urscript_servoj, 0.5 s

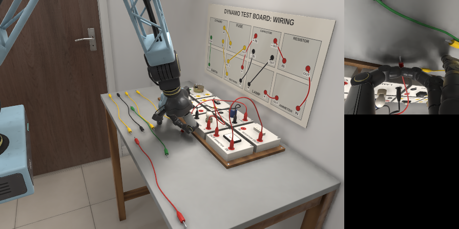R joints 29 34 37 126 115 -11 138, 665 63 24, 34 16 -93, -27 96 7, 0, tips 0 -12 156, 30 102 173, 0 6 157, -30 102 173. Torso joints 479. Camera 241 -652 503, 42 79 -46, 89 -46 0
servoj([0.5107, 0.5902, 0.6495, 2.2061, 1.9999, -0.1975, 2.4048])
rq_move(255)
set_thumb([0.000, -0.012, 0.156])
set_index([0.030, 0.102, 0.173])
set_middle([0.000, 0.006, 0.157])
set_ring([-0.030, 0.102, 0.173])
set_torso([0.479])

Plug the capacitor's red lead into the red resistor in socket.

rq_move(225)
set_thumb([0.000, -0.022, 0.158])
set_index([0.030, 0.124, 0.157])
set_middle([0.000, 0.020, 0.160])
set_ring([-0.030, 0.124, 0.157])
